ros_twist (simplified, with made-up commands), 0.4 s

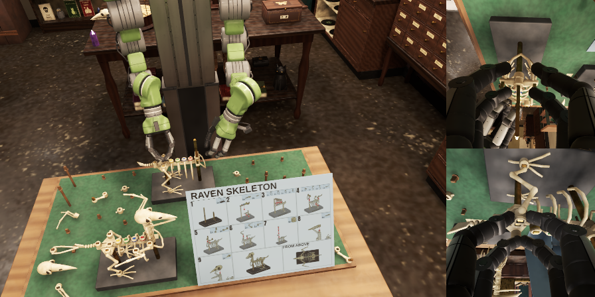R 460 -121 171, 48 8 -88, -16 99 0, 10, tips 18 -13 145, 18 13 146, -18 5 146, -18 -5 146. L 477 53 192, 0 -46 -89, 100 1 -1, 24, tips 18 20 147, 18 -20 146, -18 -19 146, -18 19 146. Base. Camera 1310 14 979, -73 7 -69, 13 99 -4

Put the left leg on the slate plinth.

right_twist: {linear: {x: 0.001, y: 0.000, z: -0.012}, angular: {x: 0.00, y: 0.00, z: 0.00}}
right_gripper: {position: 0.000}
right_thumb: {thumb_x: 0.000, thumb_y: 0.000, thumb_z: 0.000}
right_index: {index_x: 0.000, index_y: 0.002, index_z: 0.000}
right_middle: {middle_x: 0.000, middle_y: 0.000, middle_z: 0.000}
right_ring: {ring_x: 0.000, ring_y: 0.000, ring_z: 0.000}
left_twist: {linear: {x: 0.000, y: 0.000, z: 0.000}, angular: {x: 0.00, y: 0.00, z: 0.00}}
left_gripper: {position: 0.024}
left_thumb: {thumb_x: 0.000, thumb_y: 0.000, thumb_z: 0.000}
left_index: {index_x: 0.000, index_y: 0.000, index_z: 0.000}
left_middle: {middle_x: 0.000, middle_y: 0.000, middle_z: 0.000}
left_ring: {ring_x: 0.000, ring_y: 0.000, ring_z: 0.000}
cmd_vel: {linear: {x: 0.000, y: 0.000}, angular: {z: 0.000}}
